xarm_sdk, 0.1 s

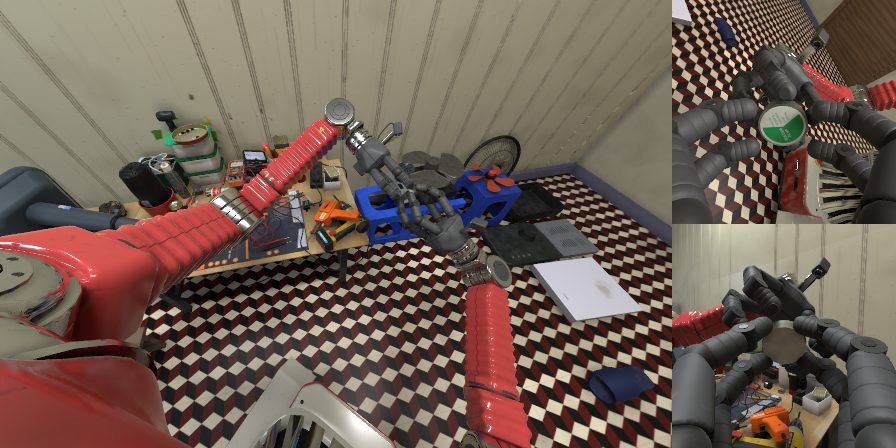R 653 100 600, 14 89 42, 98 -18 5, 16, tips 18 -16 146, 18 16 146, -18 19 146, -18 -19 146. L 654 110 603, -16 -89 -42, -79 -14 59, 40, tips 18 28 131, 18 -28 131, -18 -28 131, -18 28 130. Camera 250 42 956, 53 35 -78, 55 -84 0
right.set_servo_cartesian([653.2, 100.2, 600.3, 6.4, -64.7, -106.0])
right.set_gripper_position(109)
right.move_thumb(18.5, -16.4, 145.6)
right.move_index(18.4, 15.7, 145.6)
right.move_middle(-18.4, 18.8, 146.4)
right.move_ring(-18.4, -18.6, 146.0)
left.set_servo_cartesian([653.5, 110.0, 602.7, 125.6, -43.4, -36.3])
left.set_gripper_position(270)
left.move_thumb(18.4, 28.2, 130.6)
left.move_index(18.4, -27.9, 130.7)
left.move_middle(-18.4, -27.6, 130.6)
left.move_ring(-18.4, 28.0, 130.3)

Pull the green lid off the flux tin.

right.set_servo_cartesian([653.1, 100.2, 600.4, 6.4, -64.7, -106.0])
right.set_gripper_position(89)
right.move_thumb(18.4, -16.0, 145.8)
right.move_index(18.4, 13.7, 145.2)
right.move_middle(-18.4, 14.2, 144.6)
right.move_ring(-18.4, -13.8, 144.4)
left.set_servo_cartesian([653.6, 110.0, 602.6, 125.7, -43.4, -36.3])
left.set_gripper_position(234)
left.move_thumb(18.4, 23.2, 130.6)
left.move_index(18.4, -23.9, 130.7)
left.move_middle(-18.4, -24.6, 130.5)
left.move_ring(-18.4, 24.9, 130.3)
